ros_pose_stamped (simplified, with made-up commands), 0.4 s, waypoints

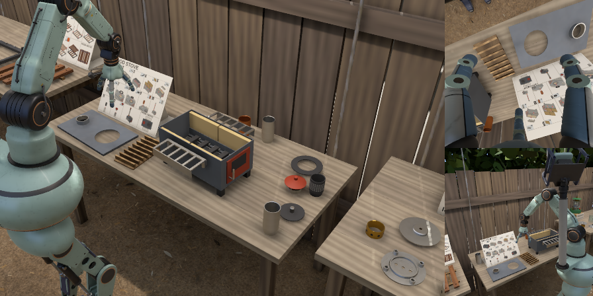R 474 172 949, 3 10 -99, 77 64 9, 142, tips 0 -82 146, 71 41 147, -71 41 147. Base. Camera -631 -1251 1902, 65 49 -58, 61 -80 0
pose: {position: {x: 0.4737, y: 0.1720, z: 0.9485}, orientation: {x: -0.422, y: -0.905, z: -0.053, w: 0.008}}
gripper: {position: 0.1421}
thumb: {thumb_x: 0.0000, thumb_y: -0.0824, thumb_z: 0.1464}
index: {index_x: 0.0714, index_y: 0.0412, index_z: 0.1470}
middle: {middle_x: -0.0713, middle_y: 0.0414, middle_z: 0.1467}
base: {forward: 0.0000, left: 0.0000, turn_left: 0.000}

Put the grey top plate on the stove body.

pose: {position: {x: 0.4651, y: 0.2787, z: 0.9245}, orientation: {x: -0.200, y: -0.977, z: -0.065, w: 0.026}}
thumb: {thumb_x: 0.0000, thumb_y: -0.0818, thumb_z: 0.1471}
index: {index_x: 0.0713, index_y: 0.0411, index_z: 0.1471}
middle: {middle_x: -0.0705, middle_y: 0.0411, middle_z: 0.1470}
base: {forward: 0.0001, left: -0.0001, turn_left: 0.000}
